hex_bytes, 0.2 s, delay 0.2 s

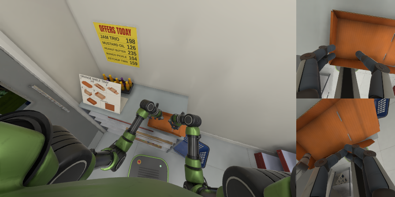R 196 762 277, -3 100 2, 77 4 -64, 0, tips 0 -4 143, 12 5 145, -12 5 146. L 60 775 349, -1 99 15, 97 4 -25, 50, tips 0 34 145, 12 -33 146, -12 -33 146. Base. Camera 862, 0 82 58, 100 0 0

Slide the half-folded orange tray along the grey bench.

7F9804804800800800FFC8008347E88007C87E58007C97E681287C9167DC7AB8159A9800800800800800800800800800800800800
